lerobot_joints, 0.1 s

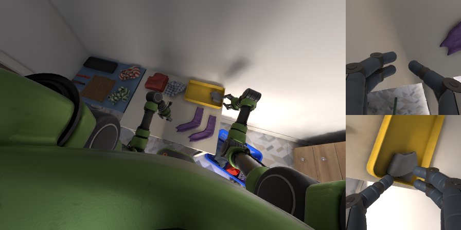R joints 9 18 81 6 -100 -46, 642 -223 889, 51 47 -72, 61 40 68, 30, tips 0 -24 146, 12 23 147, -12 23 146. L joints 2 -10 113 39 -113 82, 372 169 870, 0 2 -100, -32 -95 -2, 18, tips 0 16 143, 12 -19 145, -12 -18 145. Torso joints 689. Base. Camera 89 18 1670, 37 12 -92, 31 -95 0
{"right_j1.pos": 9.1, "right_j2.pos": 18.1, "right_j3.pos": 80.5, "right_j4.pos": 5.8, "right_j5.pos": -99.6, "right_j6.pos": -45.6, "right_grip.pos": 24, "right_thumb_x.pos": 0.0, "right_thumb_y.pos": -24.1, "right_thumb_z.pos": 145.5, "right_index_x.pos": 11.5, "right_index_y.pos": 22.8, "right_index_z.pos": 146.6, "right_middle_x.pos": -11.5, "right_middle_y.pos": 22.9, "right_middle_z.pos": 146.3, "left_j1.pos": 2.0, "left_j2.pos": -10.3, "left_j3.pos": 113.4, "left_j4.pos": 39.5, "left_j5.pos": -113.2, "left_j6.pos": 82.0, "left_grip.pos": 14, "left_thumb_x.pos": 0.0, "left_thumb_y.pos": 16.4, "left_thumb_z.pos": 143.1, "left_index_x.pos": 11.5, "left_index_y.pos": -18.5, "left_index_z.pos": 145.3, "left_middle_x.pos": -11.5, "left_middle_y.pos": -18.3, "left_middle_z.pos": 145.1, "t1.pos": 688.8, "forward.pos": 0.0, "left.pos": 0.0, "turn_left.pos": 0.0}

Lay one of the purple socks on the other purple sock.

{"right_j1.pos": 8.8, "right_j2.pos": 14.9, "right_j3.pos": 84.8, "right_j4.pos": 9.6, "right_j5.pos": -101.1, "right_j6.pos": -31.4, "right_grip.pos": 24, "right_thumb_x.pos": 0.0, "right_thumb_y.pos": -24.4, "right_thumb_z.pos": 145.6, "right_index_x.pos": 11.5, "right_index_y.pos": 22.7, "right_index_z.pos": 146.6, "right_middle_x.pos": -11.5, "right_middle_y.pos": 23.4, "right_middle_z.pos": 146.5, "left_j1.pos": -2.7, "left_j2.pos": -10.1, "left_j3.pos": 113.3, "left_j4.pos": 40.2, "left_j5.pos": -111.8, "left_j6.pos": 83.9, "left_grip.pos": 23, "left_thumb_x.pos": 0.0, "left_thumb_y.pos": 23.7, "left_thumb_z.pos": 145.3, "left_index_x.pos": 11.5, "left_index_y.pos": -22.5, "left_index_z.pos": 146.7, "left_middle_x.pos": -11.5, "left_middle_y.pos": -23.3, "left_middle_z.pos": 147.0, "t1.pos": 688.8, "forward.pos": 0.0, "left.pos": 0.1, "turn_left.pos": 0.0}
